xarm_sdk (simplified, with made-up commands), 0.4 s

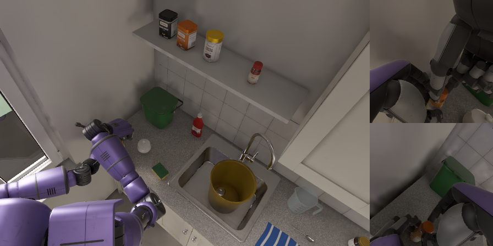R 775 -293 1018, 1 0 -100, 77 -63 1, 16, tips 24 52 217, 27 110 218, 11 79 109, -18 75 98, -39 73 89. L 771 -285 955, 40 -73 -55, -87 -49 1, 34, tips 28 -52 217, 42 -112 219, 11 -112 219, -18 -75 98, -39 -73 89. Camera -101 -496 2292, 61 -14 -78, -11 -99 8
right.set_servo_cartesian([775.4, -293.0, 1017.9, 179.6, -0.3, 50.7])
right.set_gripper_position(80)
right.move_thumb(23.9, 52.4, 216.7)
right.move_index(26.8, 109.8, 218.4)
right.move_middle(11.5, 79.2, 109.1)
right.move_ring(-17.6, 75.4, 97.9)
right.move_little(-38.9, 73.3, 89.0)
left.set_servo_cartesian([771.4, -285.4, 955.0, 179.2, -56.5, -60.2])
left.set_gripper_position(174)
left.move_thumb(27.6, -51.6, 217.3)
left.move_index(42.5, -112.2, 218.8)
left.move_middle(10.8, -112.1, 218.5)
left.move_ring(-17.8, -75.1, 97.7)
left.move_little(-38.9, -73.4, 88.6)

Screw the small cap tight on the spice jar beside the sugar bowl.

right.set_servo_cartesian([775.8, -292.3, 1017.8, 179.9, 0.1, 51.0])
right.set_gripper_position(87)
right.move_thumb(23.9, 50.4, 216.8)
right.move_index(26.7, 111.6, 218.6)
right.move_middle(11.4, 78.7, 109.4)
right.move_ring(-17.5, 75.5, 97.9)
right.move_little(-37.5, 72.6, 89.6)
left.set_servo_cartesian([771.1, -286.9, 955.3, 180.0, -56.6, -60.8])
left.set_gripper_position(100)
left.move_thumb(29.5, -84.2, 207.3)
left.move_index(38.5, -90.2, 211.9)
left.move_middle(10.4, -99.4, 213.7)
left.move_ring(-17.4, -75.0, 98.0)
left.move_little(-38.0, -73.0, 88.7)
